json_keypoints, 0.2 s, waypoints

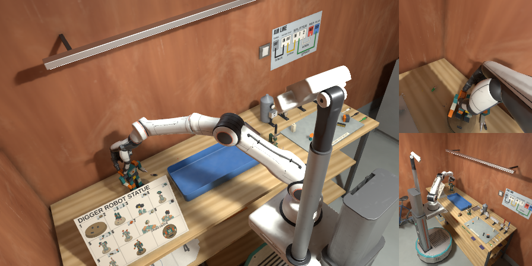R 744 507 220, -12 31 -94, 94 33 -1, 10, tips 22 44 176, 22 90 178, 9 62 95, -14 59 85, -31 57 77. Base. Camera -339 650 1251, 66 -37 -65, -58 -81 -12
{"arm": {"points": [758.4, 470.2, 333.8, 729.9, 501.8, 220.6, 758.5, 511.9, 220.2], "thumb": [22.2, 44.4, 176.5], "index": [21.5, 89.8, 177.9], "middle": [9.4, 62.3, 95.3], "ring": [-14.1, 58.7, 84.7], "little": [-30.9, 57.3, 76.8]}, "base": [0.0, 0.0, 0.000]}

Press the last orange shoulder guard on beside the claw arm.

{"arm": {"points": [758.5, 469.7, 333.7, 734.9, 503.1, 220.5, 753.8, 509.8, 220.3], "thumb": [22.8, 46.9, 175.1], "index": [21.9, 87.1, 177.4], "middle": [9.3, 62.6, 95.7], "ring": [-14.2, 58.7, 84.8], "little": [-30.1, 57.4, 77.2]}, "base": [0.9, 0.7, 0.000]}
